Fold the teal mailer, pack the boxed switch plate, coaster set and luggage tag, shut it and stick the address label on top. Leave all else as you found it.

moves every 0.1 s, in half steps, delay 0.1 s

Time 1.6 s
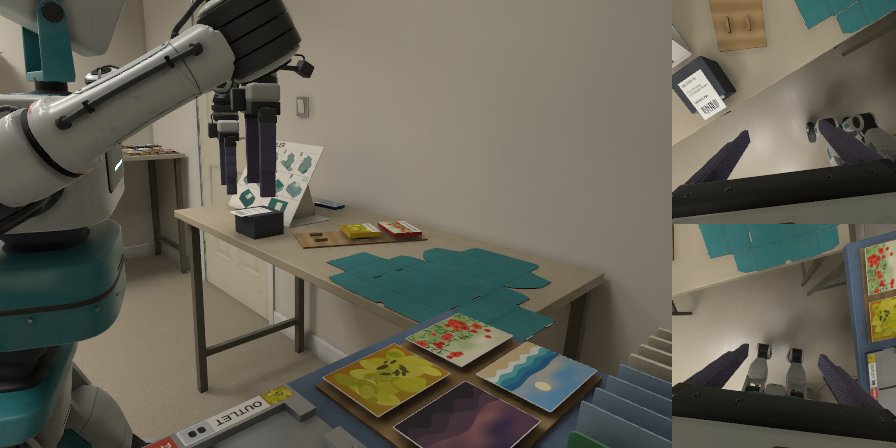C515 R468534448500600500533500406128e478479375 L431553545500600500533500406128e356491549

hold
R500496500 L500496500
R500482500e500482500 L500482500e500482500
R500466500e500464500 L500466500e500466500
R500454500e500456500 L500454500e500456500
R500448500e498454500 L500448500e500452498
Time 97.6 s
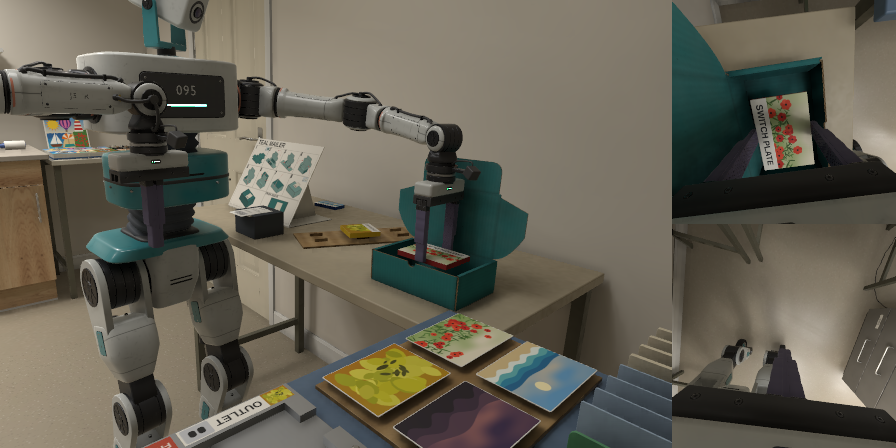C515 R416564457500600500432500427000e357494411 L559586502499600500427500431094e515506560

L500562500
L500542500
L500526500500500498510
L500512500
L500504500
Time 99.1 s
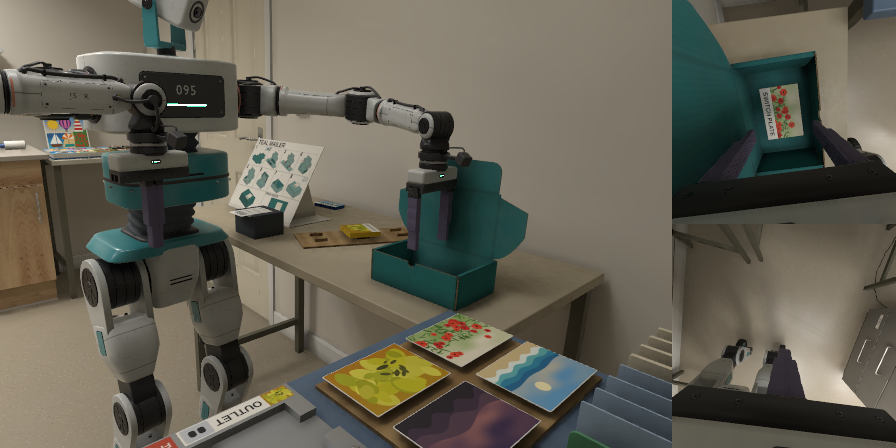C515 R416564457500600500432500427000e357494411 L552572507501600500429501430105e517497576

L418498571500468502500e492490598
L419502575500468502500
L424502578501468504500
L429502581501466504500
L438502587500466502500
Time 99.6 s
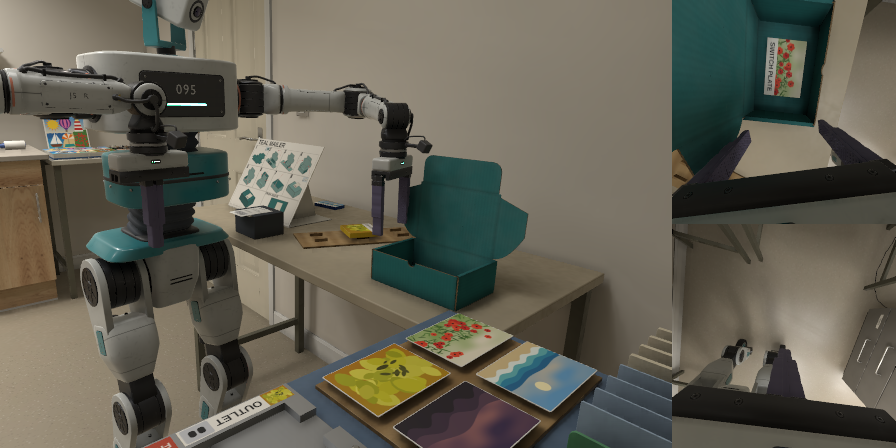C515 R416564457500600500432500427000e357494411 L531571527501600500452501412124e512496602

L448502592500468502500
L459502598500468502500
L469502602500466502500
L480502605500466502500
L488500608500468502500
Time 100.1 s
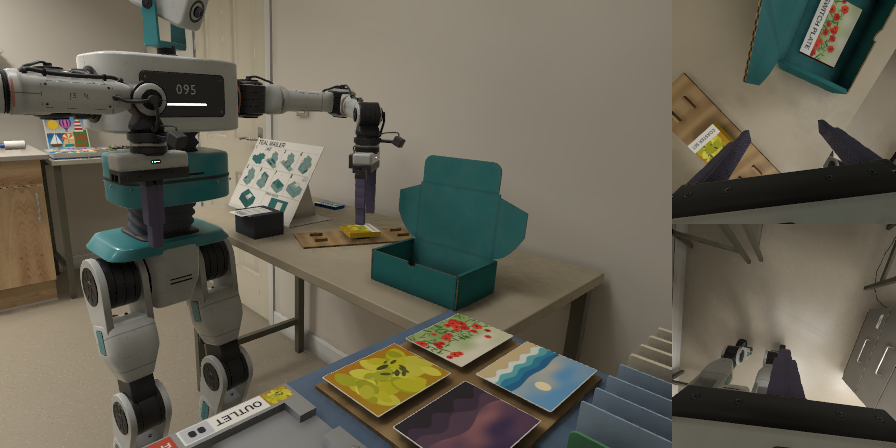C515 R416564457500600500432500427000e357494411 L519571553501600500481500402124e497496628

L494498606500468502500
L501496607500468502500e419502564
Re500504498 L504496606502468501500e419506556
L506498605502468501500e423502547
L509506601500468500500e429496537
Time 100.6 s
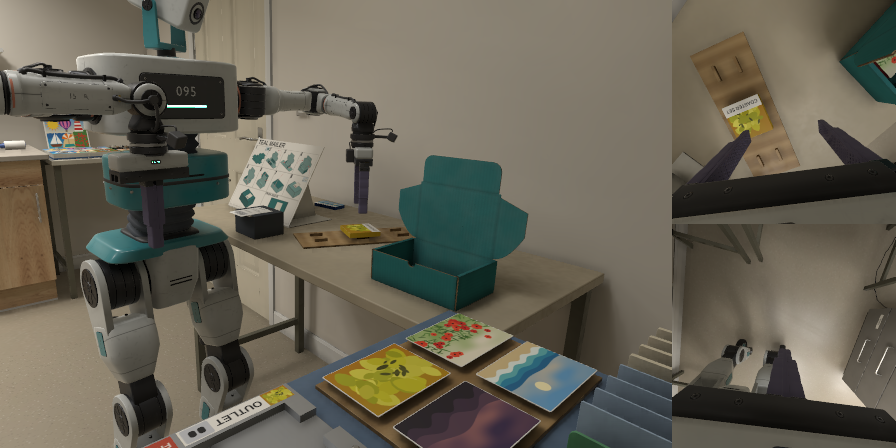C515 R416564457500600500432500427000e357495411 L519570582500600500512500401124e474496645

L509518592500470500500e441498528
L506530562502482500500e467498516
L503536528502494500500e491498504
L500528510e502500500
L501514504
